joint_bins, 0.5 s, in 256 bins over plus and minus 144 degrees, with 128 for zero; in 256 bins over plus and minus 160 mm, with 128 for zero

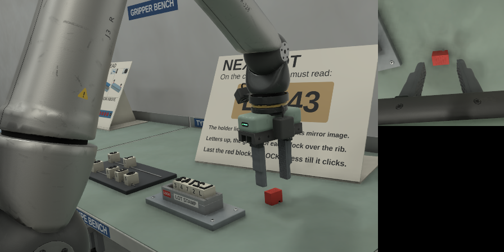R joints -1 18 8 110 -3 52 -70, 496 62 903, 0 0 -100, 99 -17 0, 47. Torso joints 417. Camera -65 -405 1150, 61 77 -19, 76 -64 -10

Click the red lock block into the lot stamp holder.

128 130 128 130 127 125 128 109 128
